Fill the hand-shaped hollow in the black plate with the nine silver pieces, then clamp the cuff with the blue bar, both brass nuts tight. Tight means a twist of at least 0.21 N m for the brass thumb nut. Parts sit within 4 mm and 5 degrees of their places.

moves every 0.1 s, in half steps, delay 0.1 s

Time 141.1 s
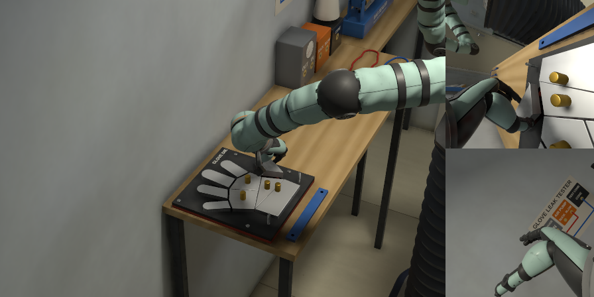C537 R570658652410483459458505591081t513490603i518589604m503589605e643731670 L520768583479592533414498449022t512485604i512439605m505462552e550679523

L503498499
L503502497500502500500
L503502497
L503502499
L502502501
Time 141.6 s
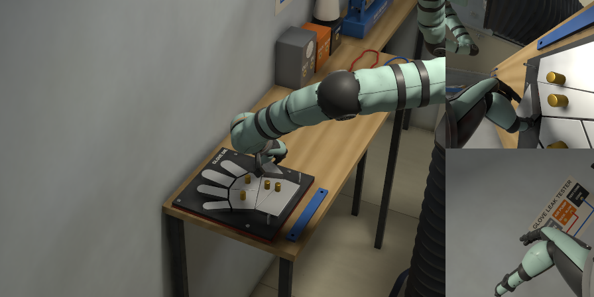C537 R570658652410483459458505591081t513490603i518589604m503589605e643731670 L520769583479592533413499450022t512485604i512439605m505462552e550680523

L502504501
L503506499
L504506500
hold
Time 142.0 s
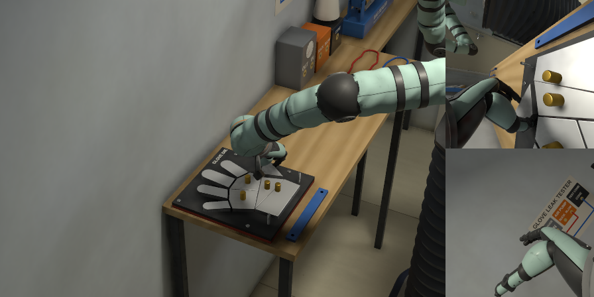C537 R570658652410483459458505591081t513490603i518589604m503589605e643731670 L520771583479592533413499450022t512485604i512439605m505462552e550682524

L504498502t501490498i502510498
L505498502t500497500i500504500
L507498503t500501500i500499500
Li500498500
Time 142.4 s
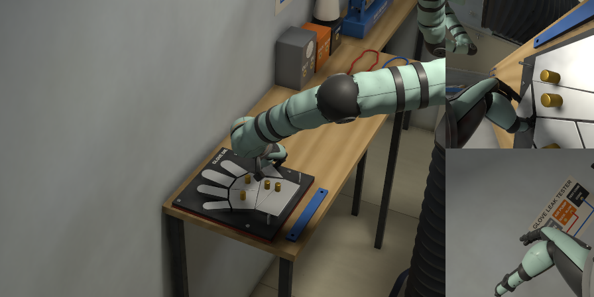C537 R570658652410483459458504591081t513490603i518589604m503589605e643731670 L520772583479592533413499450023t513486604i512439605m505462552e550682524

Lt499500500i500497500
Lt500501500i500496500
Lt500503500i500492500m500501501
Lt500503500i500492500m500501505
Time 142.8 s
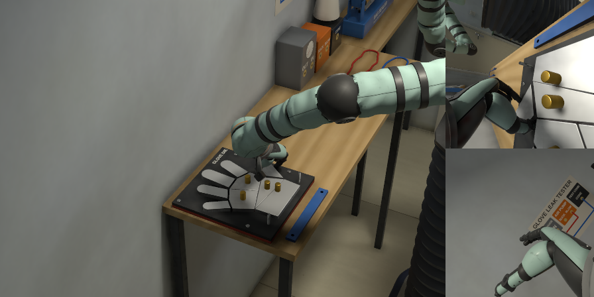C537 R570658652410483459458505591081t513490603i518589604m503589605e643731670 L520772583479592533413499450027t512489605i512437605m505462552e550682524

L504492502i501494500m500502506
L504478500i501494500m500501506
L503464499i501498500m500500505
L502452501i500500501
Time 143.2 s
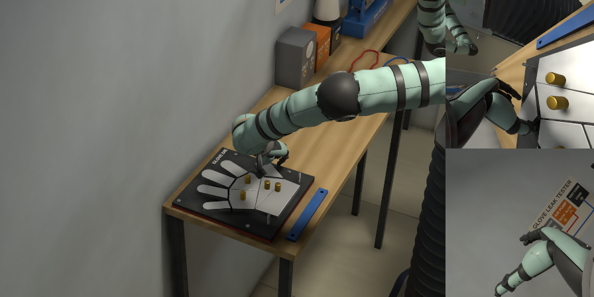C537 R570658652410483459458505591081t513490603i518589604m503589605e643731670 L521769583479592533413499450033t512491605i513428605m505464559e550681523

L502448501i500502500m500500502
L502456501m500500501
L502470501m500500501
L503484499
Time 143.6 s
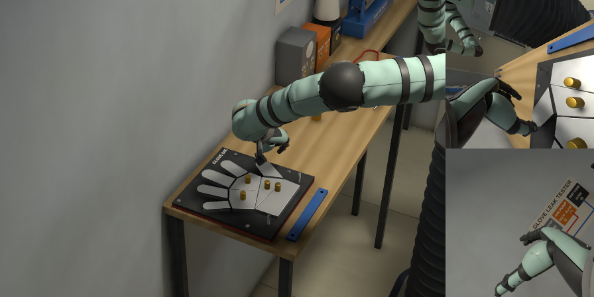C537 R571658652410483459458504591081t513490603i518589604m503589605e643731670 L521760583479592533414498450032t512492605i513430605m505463562e551674521

hold
hold
L500496500500498500500
L490490498500492500500
L475484493500484500500
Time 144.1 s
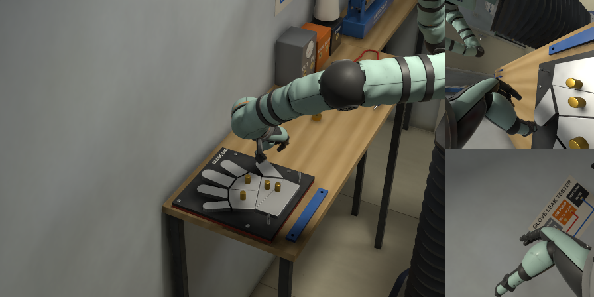C537 R570658652410483459458505591081t513490603i518589604m503589605e643731670 L520759583479592533414499449032t512492605i513430605m505463562e551673520

L449486486502470501500
L426492480504456502500
L416496477504450502500
L416498477504450502500
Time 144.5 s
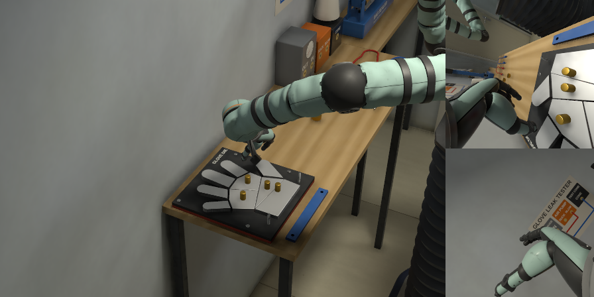C537 R571658652410483459458505591081t513490603i518589604m503589605e643731670 L509757580472592529427499432032t512492605i513430605m505463562e551674519

L428500480504456502500
L443504485501464503500
L465510491501478503500
L486514496501488503500
